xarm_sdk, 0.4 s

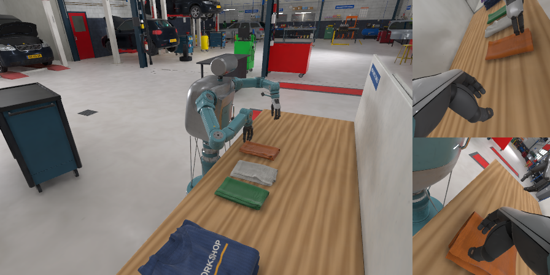R 335 -127 883, -4 -20 -98, 18 96 -20, 46, tips 15 16 124, 21 77 125, 4 77 125. L 453 196 952, -8 11 -99, -60 79 14, 37, tips 15 -21 124, 21 -72 126, 4 -72 126. Base. Camera 704 -1514 1623, -39 80 -45, 90 43 -3
right.set_servo_cartesian([334.9, -126.9, 882.9, -168.2, 0.1, 169.5])
right.set_gripper_position(404)
right.move_thumb(15.0, 16.4, 124.3)
right.move_index(20.9, 77.0, 125.1)
right.move_middle(4.4, 77.0, 125.0)
left.set_servo_cartesian([453.1, 196.0, 951.9, 172.0, 0.2, -142.7])
left.set_gripper_position(324)
left.move_thumb(14.8, -20.9, 124.3)
left.move_index(20.8, -72.5, 125.7)
left.move_middle(4.0, -72.5, 125.7)
base.move(0.0, 0.0, 0.0)

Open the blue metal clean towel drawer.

right.set_servo_cartesian([336.5, -124.2, 882.9, -166.1, 0.0, 169.4])
right.set_gripper_position(406)
right.move_thumb(15.2, 16.6, 124.3)
right.move_middle(4.5, 77.0, 124.9)
left.set_servo_cartesian([452.9, 195.9, 951.7, 172.0, 0.2, -142.7])
left.set_gripper_position(327)
left.move_thumb(15.0, -20.9, 124.3)
left.move_index(21.1, -72.8, 125.7)
left.move_middle(3.7, -73.1, 126.2)
